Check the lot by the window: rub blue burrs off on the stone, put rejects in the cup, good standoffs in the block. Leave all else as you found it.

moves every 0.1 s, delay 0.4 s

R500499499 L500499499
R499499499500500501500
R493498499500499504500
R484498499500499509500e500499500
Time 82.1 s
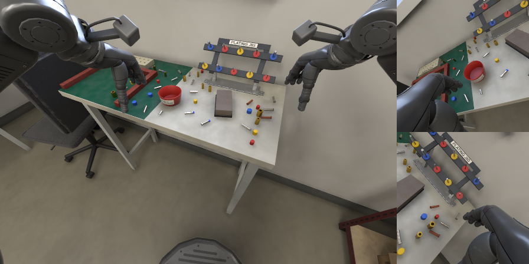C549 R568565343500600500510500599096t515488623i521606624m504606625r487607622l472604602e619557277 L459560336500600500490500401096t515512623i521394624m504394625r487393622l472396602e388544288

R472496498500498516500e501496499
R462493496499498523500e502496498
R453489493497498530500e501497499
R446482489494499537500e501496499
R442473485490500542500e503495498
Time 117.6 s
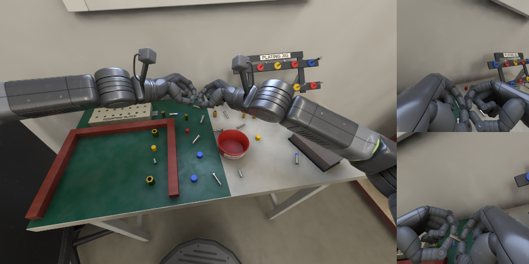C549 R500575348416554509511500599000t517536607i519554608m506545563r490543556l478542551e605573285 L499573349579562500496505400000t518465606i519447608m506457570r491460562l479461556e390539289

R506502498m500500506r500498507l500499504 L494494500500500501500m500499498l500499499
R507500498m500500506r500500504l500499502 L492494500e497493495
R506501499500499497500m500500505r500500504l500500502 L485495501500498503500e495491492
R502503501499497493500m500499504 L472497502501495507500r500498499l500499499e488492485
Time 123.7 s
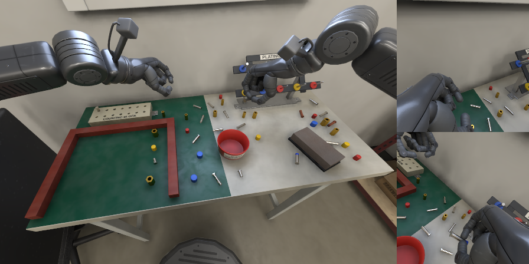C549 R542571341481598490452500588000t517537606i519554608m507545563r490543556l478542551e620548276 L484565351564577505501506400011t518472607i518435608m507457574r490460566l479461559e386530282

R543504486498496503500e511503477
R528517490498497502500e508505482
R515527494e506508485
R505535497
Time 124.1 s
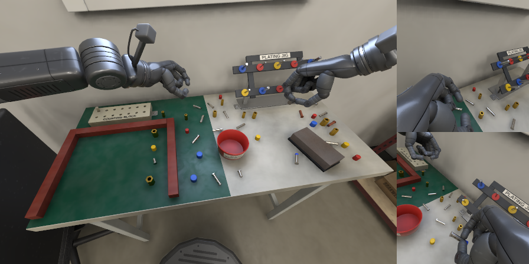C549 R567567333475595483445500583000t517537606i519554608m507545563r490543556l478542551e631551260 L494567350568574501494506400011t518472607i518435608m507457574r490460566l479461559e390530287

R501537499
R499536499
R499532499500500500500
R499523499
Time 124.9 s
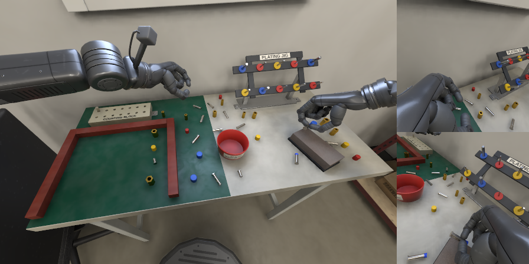C549 R580586329472594480441500581000t517537606i519554608m507545563r490543556l478542551e635558249 L494567350568573500495506400011t518472607i518435608m507457574r490460566l479461559e390531287

hold
hold
hold
hold
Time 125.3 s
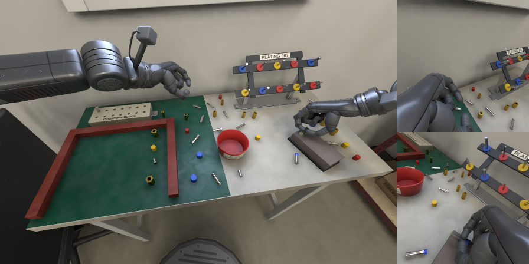C549 R581592329472594480441500581000t517537606i519554608m507545563r490543556l478542551e635559248 L494567350568573500495506400011t518472607i518435608m507457574r490460566l479461559e390531287

R498498500 L498499499
hold
hold
Rt501504499i501494496
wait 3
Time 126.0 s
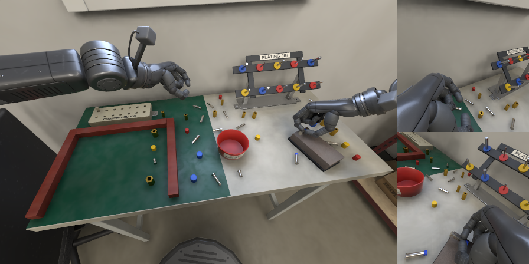C549 R580592329472594480441500581000t517537606i519554608m507545563r490543556l478542551e635559249 L494567350568573500495506400011t518472607i518435608m507457574r490460566l479461559e390531287

R499501499
R499503499
R499504499
R500502497
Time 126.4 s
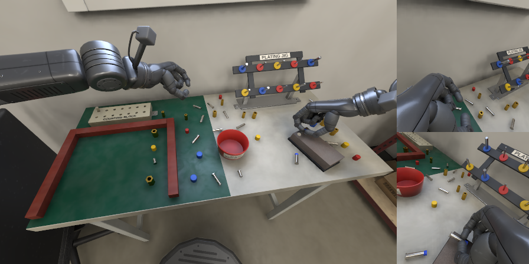C549 R580592329472594480441500581000t518536606i519554608m507545563r490543556l478542551e635559249 L494567350568573500495506400011t518472607i518435608m507457574r490460566l479461559e390531287

R502501492
R505500487
R507500483
R508499481
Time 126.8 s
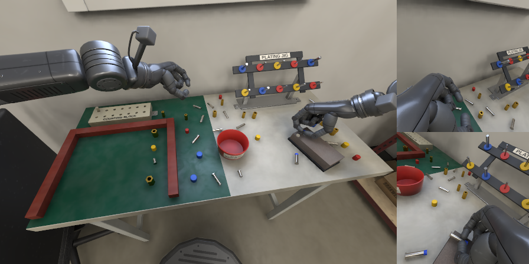C549 R580593329472594480441500581000t518536606i519554608m507545563r490543556l478542551e635559249 L494567350568573500495506400011t518472607i518435608m507457574r490460566l479461559e390531287

R508499480
R509500480
R509500480
R508500482
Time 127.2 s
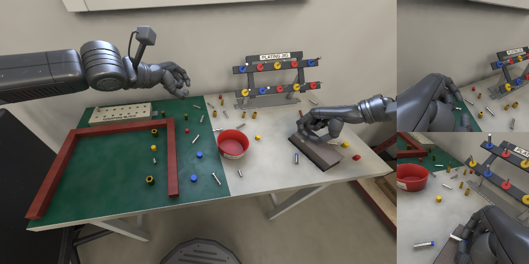C549 R582594324472594480441500581000t518536607i519554608m507545563r490543556l478542551e637559244 L494567350568573500495506400011t518472607i518435608m507457574r490460566l479461559e390531287

R506499484
R503499491
R499500501
R494500510
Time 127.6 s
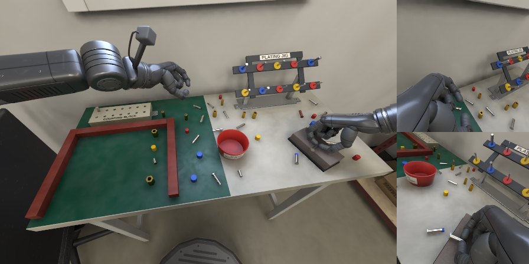C549 R586594317472594480441500581000t518536606i519554608m507545563r490543556l478542551e639557236 L494567350568573500495506400011t518472607i518435608m507457574r490460566l479461559e390531287

R491499516
R490499519
R490499520
R490499520
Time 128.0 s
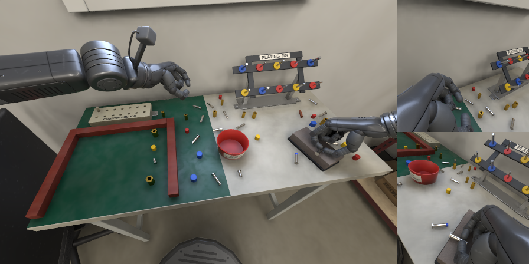C549 R587594315472594480441500581000t519536607i519553607m507545563r490543556l478542551e640556233 L494567350568573500495506400011t518472607i518435608m507457574r490460566l479461559e390531287

R490499519
R490499517
R492499514
L499499499
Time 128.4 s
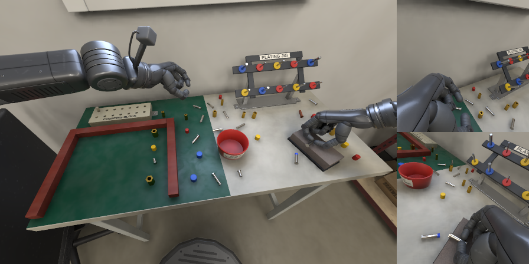C549 R584594321472594480441500581000t519536607i519553607m507545563r490543556l478542551e638558240 L494567350568573500495506400011t518472607i518435608m507457574r490460566l479461559e390531287

R500499497
R505499489
R507499483
R508499481
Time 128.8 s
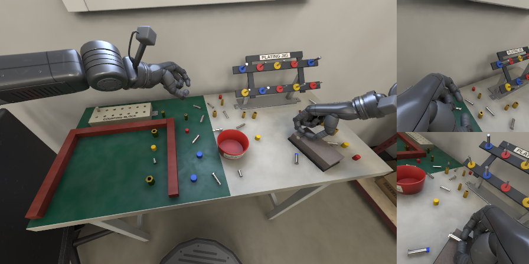C549 R580594329472594479441500581000t519536607i519553607m507545563r490543556l478542551e636560248 L494567350568573500495506400011t518472607i518435608m507457574r490460566l479461559e390531287

R508499480
R509500480
R509499480
R507499482t499506497
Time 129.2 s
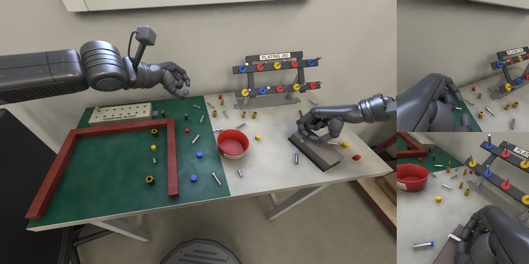C549 R582594324472594480441500581000t519536607i519553607m507545563r490543556l478542551e637560244 L494567350568573500495506400011t518472607i518435608m507457574r490460566l479461559e390531287

R506499485
R504499489
hold
hold
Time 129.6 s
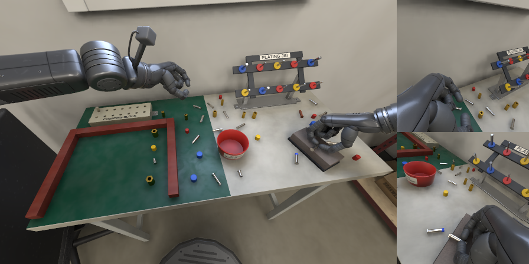C549 R586594317472594480441500581000t519536607i519553607m507545563r490543556l478542551e639558236 L494567350568573500495506400011t518472607i518435608m507457574r490460566l479461559e390531287

hold
R499497500 L498500499499501498500
R499494500 L498501500498501496500
R496487501500501501500 L497501500497502494500
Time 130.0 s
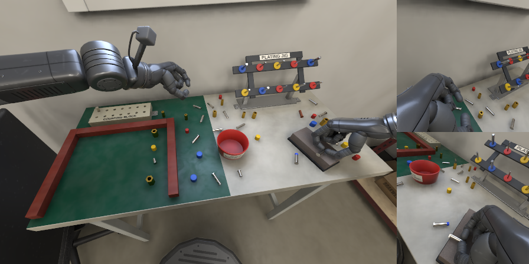C549 R588594313472594480441500581000t518536607i519553607m507545563r490543556l478542551e640556231 L494567350568573500495506400011t518472607i518435608m507457574r490460566l479461559e390531287

R491481502499502502500 L497501500497502493500
R479479507498505504500 L496501500497502493500
R466480513496508506500 L496501500498502494500
R453485519495511508500 L498500500499501496500
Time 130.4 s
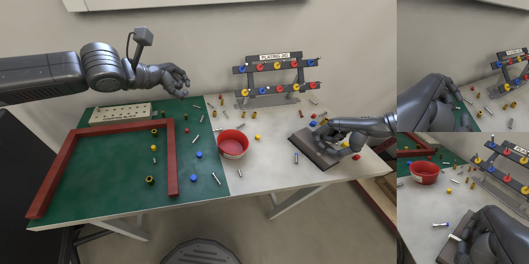C549 R588592314472594480442500581000t518536607i519553607m507545563r490543556l478542551e640556232 L494568350571571498494504400011t518472607i518435608m507457574r490460566l479461559e389532287

R444489522495513510500
R440492524495515512500e490505535
R439493524495515512500
R438493524496515513500
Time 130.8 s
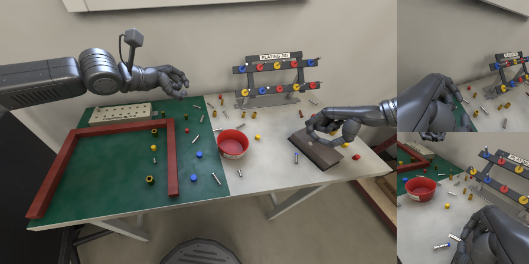C549 R577585318464591479449500586000t518536607i519553607m507545563r490543556l478542551e639557237 L493568350577564494491501400011t518472607i518435608m507457574r490460566l479461559e387535286

R439493524497516513500
R439493524498516513500 L499499499
R439493524498516513500
R438493524499515513500e470507541
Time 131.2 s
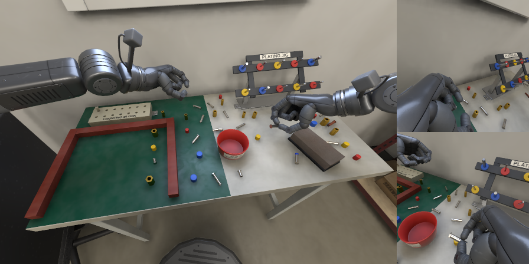C549 R552581327447582481466500594000t518536607i519553607m507545563r490543556l478542551e635559251 L493568350577563494491501400011t518472607i518435608m507457574r490460566l479461559e387535285

R439493524500515513500
R444493522500515513500
R451495519500513511500
R464495515501510508500
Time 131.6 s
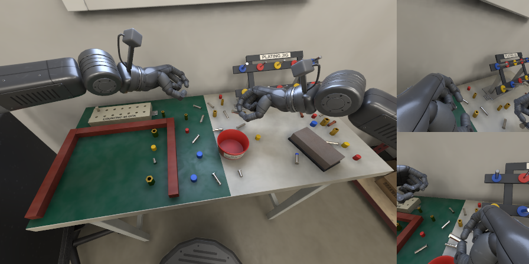C549 R527578337430571491487500599000t518536607i519553607m507545563r490543556l478542551e626563267 L493568350577563494491501400011t518472607i518435608m507457574r490460566l479461559e387535285

R476497510501507506500
R490498505
hold
R501498499501501500500
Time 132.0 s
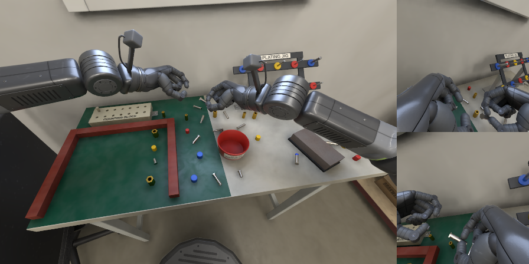C549 R504576346419558504505500600000t518536607i519553607m507545563r490543556l478542551e611568282 L493569350577563494491501400011t518472607i518435608m507457574r490460566l479461559e387535285

hold
hold
hold
hold
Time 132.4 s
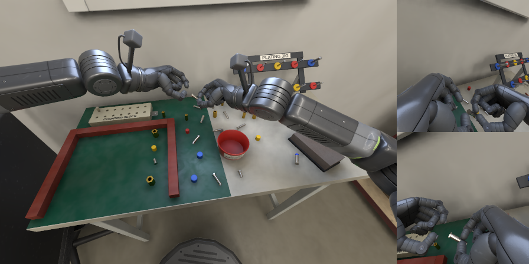C549 R500575349417555508510500599000t518536607i519553607m507545563r490543556l478542551e605572286 L493569350577563494491501400011t518472607i518435608m507457574r490460566l479461559e387535285

hold
R502500498 L502499498
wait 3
L503502498
L506505498
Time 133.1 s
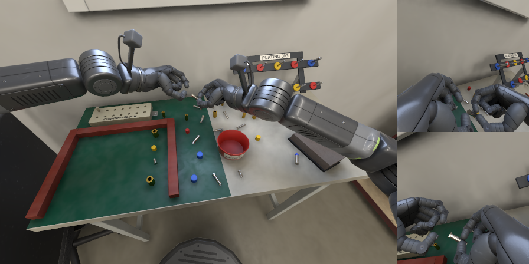C549 R500576349417555509511500599000t518536607i519553607m507545563r490543556l478542551e605572285 L493569350577563494491501400011t518472607i518435608m507457574r490460566l479461559e387535285

L510508497
L511509497t500497500i500503500
L510508497t500495500i500505500
L508505498i501505500
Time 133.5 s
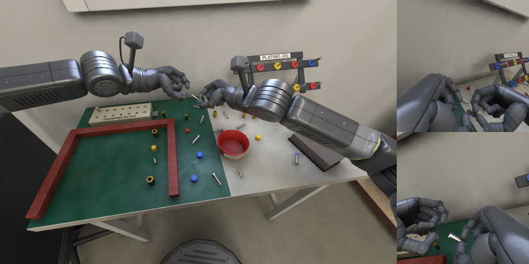C549 R500576348417555509511500599000t518536607i519553607m507545563r490543556l478542551e606572285 L494569350577563494491501400011t518472607i518435608m507457574r490460566l479461559e388535286

Li501505500
L502500498t500498500i501505500
Li500505500e501496500
L500499499t500498500i500505500
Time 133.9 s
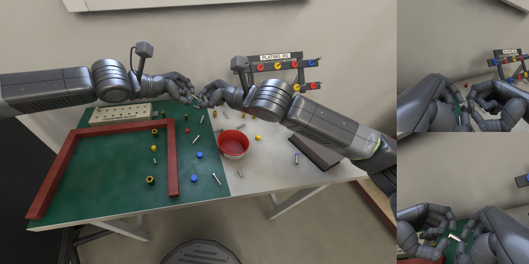C549 R500576348417555509511500599000t518536607i519553607m507545563r490543556l478542551e605572285 L498573349577563494491501400006t518468607i518438608m507457574r490460566l479461559e390537288

Lt500497500
Lt500500499i500502499
Lt500498497i501503497m500500498r500500499l500500499
Rt499504498i501496498 Lt500495497i501506496m500500497r500500497l500500497
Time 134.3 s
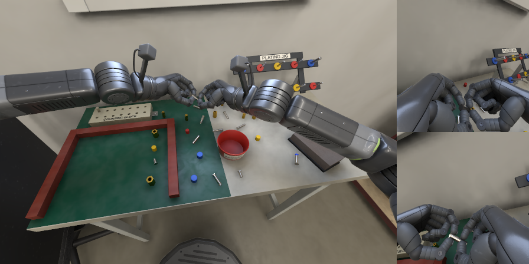C549 R500576349417555509511499599000t518536607i519553607m507545563r490543556l478542551e606572285 L498574349577563494491501400001t518466607i519444608m507457574r490460566l479461559e390537289

Rt500502499i500499499 L500498499t501495497m500500497l501500497
R500498499t500499500i500501500 L499497499t501494498i501506497m500500497r500500497
Rt500498500 Lm500500497r500500497l501499498
Rt500498500i500502500 Lm500500497l500500498
Rt500497500i500503500 Lm500500497r500500497l500500498
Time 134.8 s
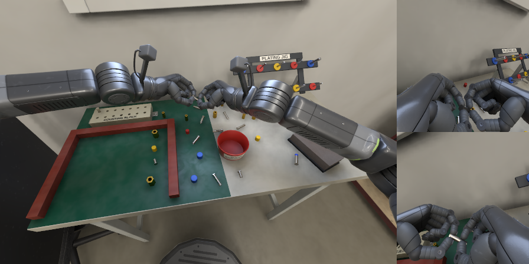C549 R500576349417555509511500599000t518536607i519554608m507545563r490543556l478542551e605572285 L498574349577563494491501400000t517465606i519446608m507457572r490460564l479461558e391537289

R501499499t500495500i499508500m500499502r500499501l500499501 Lm500500497l500500498
R503501499i499508500m500499505r500499502 L498497499m500500497r500499497l500499498
R506502498t500498500m500498507r500498506l501498505 L495494500
R507501498m500499507r500499504l501499504 L493494500m500499498l500499499
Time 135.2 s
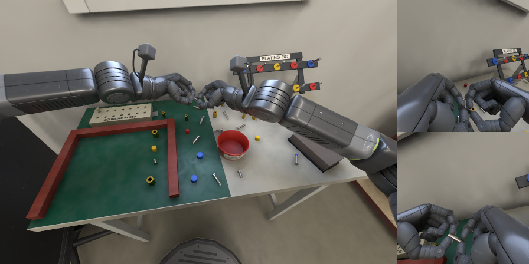C549 R500576349417555509511500599000t518534607i519554608m507545563r490543556l478542551e605572286 L498574349577563494491501400000t518465606i519446607m507457569r490460561l479461555e390536289

R508497498m500500506r500499506 L490495501500499501500r499499499l500499499
R509489498r500499505l500500502 L479497502501497505500
R510479498t500503499i500498500m500501502l500499504e508485499 L466499504502495509500
R511469498500499499500e508477501 L452504505502492515500i501505498m500499499r500499499l500499499
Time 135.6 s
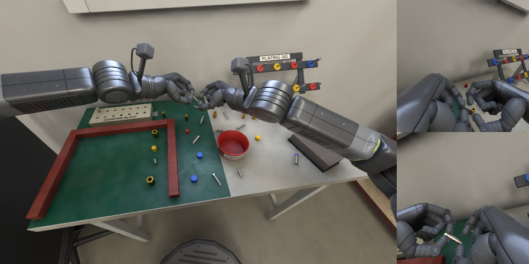C549 R501577349417555509511500599009t518530607i518563608m507543568r490542558l478540553e606572285 L497573349577563494491501400000t518465606i519446607m507457565r491459558l479460552e390536288

R513465498499498498500t500502500r500500501 L442510507501489519500e484498478
R524470498499496494500t500501500 L436513508501487521500e484498477
R537480498499494490500t500503499i501497499m500500498r500500498l501501499 L434515508500487522500e487499480
R553493498500492487500t500499500i500499500m499500500r499500500l501500500 L435515508499487523500e490500484
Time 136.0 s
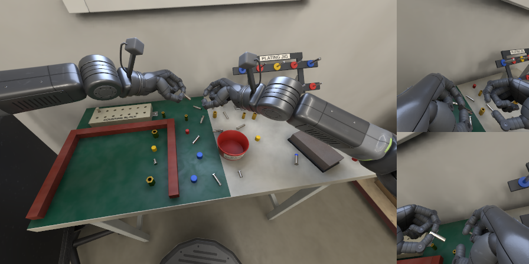C549 R504573348417555509511500599008t518530607i518563608m507543574r490540565l478539557e609570284 L488572350573568498495502400000t518465606i519446607m507456564r490458557l478459552e386535283

R563504498500490485500t500499500r500500501l500500501 L435514509499487524500e493502489
R568510498500489483500l500500501 L434515509498487524500e494503491
R568509497501488482500m500500501 L434514509497488523500e497500494
R568511496501488481500 L437514508496488521500
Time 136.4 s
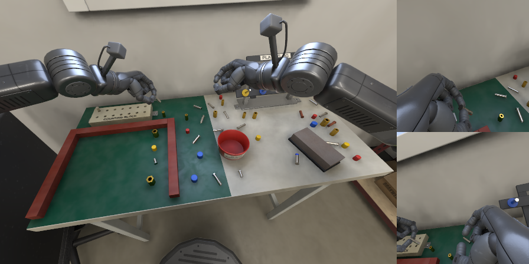C549 R514562348421562504506500600004t518533606i518561607m507544573r490540565l479539559e614559281 L462578354552585508511503401000t518465606i519446608m507455563r490458556l478458551e379535274

R568511497502488482500 L444512508496489519500
R568510498503488482500 L458509506497492515500
R568511497504488482500 L473506503497495510500
R567510497505489482500 L487502501499497505500
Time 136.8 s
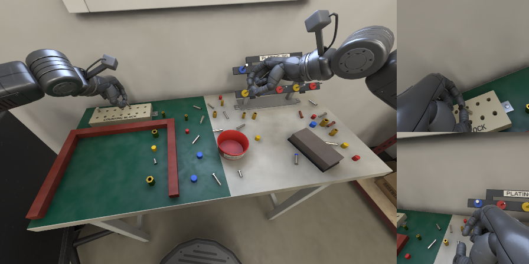C549 R540565347437578495491500600005t518532606i518561608m506544574r490540566l479539560e624555271 L434585358520597512527506404000t518465606i519446608m507455563r490458556l478458551e376536270

R567510497505489482500
R567511497506489483500e508496485 L500499499500500501500
R566511497506489483500
R563513497507489484500
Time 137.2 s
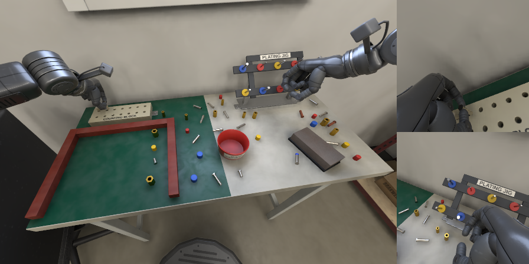C549 R569570346460591490475500597005t518532606i518561608m506544574r490540566l479539560e629554263 L415589359499600507536507407000t518465606i519446608m507455563r490458556l478458551e376536269

R555516497506490486500
R541523497505493490500
R526528498503495493500
R512532499502498496500
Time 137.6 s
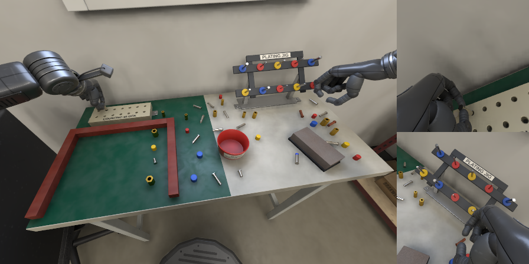C549 R597575346483598493461500592005t518532606i518561608m506544574r490540566l479539560e633553256 L414589360497600507537508407000t518465606i519446608m507455563r490458556l478458551e376536270

R504532499
R500525499
R499516499
R499507499
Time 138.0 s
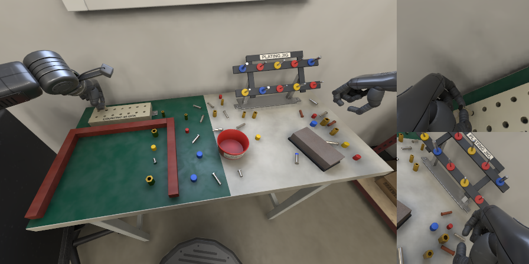C549 R615584346498600499451500587005t518532606i518561608m506544574r490540566l479539560e634556252 L414589360497600507537508407000t518465606i519446608m507455563r490458556l478458551e376536270

hold
hold
hold
hold
